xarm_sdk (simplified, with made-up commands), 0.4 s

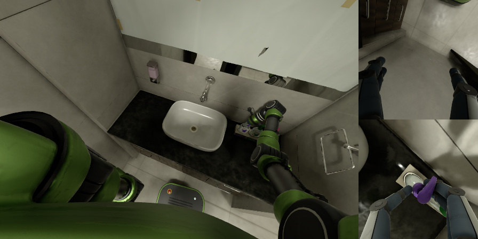R 670 -347 141, 29 -4 -96, 58 -79 20, 23, tips 0 -20 144, 12 19 146, -12 22 147. L 134 593 122, 7 19 -98, -98 -19 -10, 126, tips 0 75 145, 12 -74 147, -12 -74 146. Base. Camera 101 17 955, 51 13 -85, 24 -97 0
right.set_servo_cartesian([670.1, -346.9, 140.8, 168.0, -12.0, 38.5])
right.set_gripper_position(158)
right.move_thumb(0.0, -20.3, 144.5)
right.move_index(11.5, 18.9, 145.8)
right.move_middle(-11.5, 21.7, 146.8)
left.set_servo_cartesian([134.0, 593.0, 122.0, -173.9, 10.0, -77.7])
left.set_gripper_position(850)
left.move_thumb(0.0, 75.2, 145.4)
left.move_index(11.5, -74.2, 146.5)
left.move_middle(-11.5, -73.7, 146.5)
base.move(0.0, 0.0, 0.0)

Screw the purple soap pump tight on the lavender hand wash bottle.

right.set_servo_cartesian([670.5, -347.9, 162.6, 168.0, -12.1, 33.3])
right.set_gripper_position(282)
right.move_thumb(0.0, -30.4, 145.4)
right.move_index(11.5, 28.9, 146.8)
right.move_middle(-11.5, 29.9, 146.8)
left.set_servo_cartesian([133.8, 593.0, 122.0, -174.0, 9.9, -77.7])
left.move_index(11.5, -74.5, 146.9)
left.move_middle(-11.5, -74.6, 146.5)
base.move(0.0, 0.1, 0.0)
